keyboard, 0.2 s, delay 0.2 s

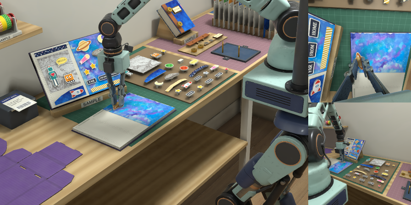R -169 879 1599, 1 100 0, 93 -1 -38, 16. Base. Camera 917, -2 49 87, 100 4 0

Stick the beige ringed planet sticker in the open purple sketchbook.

> d4 r14 w4 z27
